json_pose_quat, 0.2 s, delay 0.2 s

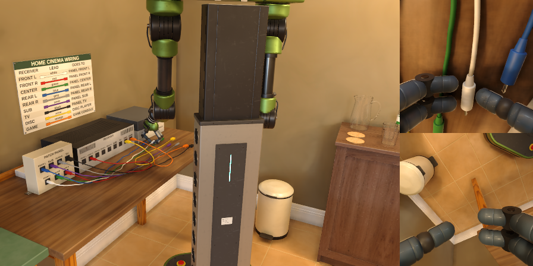R 383 -333 240, 12 9 -99, -46 89 3, 23, tips 0 -20 129, 12 20 131, -12 19 130. L 567 242 2, 9 -10 -99, 50 86 -4, 17, tips 0 18 129, 12 -16 130, -12 -16 130. Base. Camera -1308 368 726, 92 -20 -33, -20 -98 3
{"right": {"position": [0.383, -0.333, 0.240], "rotation": [0.070, -0.237, 0.969, 0.031], "gripper": 0.023, "thumb": [0.000, -0.020, 0.129], "index": [0.012, 0.020, 0.131], "middle": [-0.012, 0.019, 0.130]}, "left": {"position": [0.567, 0.242, 0.002], "rotation": [0.055, 0.260, 0.963, -0.036], "gripper": 0.017, "thumb": [0.000, 0.018, 0.129], "index": [0.012, -0.016, 0.130], "middle": [-0.012, -0.016, 0.130]}, "base": [0.000, 0.000, 0.000]}

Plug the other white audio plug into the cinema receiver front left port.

{"right": {"position": [0.384, -0.333, 0.240], "rotation": [0.069, -0.237, 0.969, 0.030], "gripper": 0.022}, "left": {"position": [0.568, 0.245, -0.002], "rotation": [0.049, 0.260, 0.963, -0.049], "gripper": 0.009, "thumb": [0.000, 0.014, 0.129], "index": [0.012, -0.012, 0.130], "middle": [-0.012, -0.011, 0.130]}}
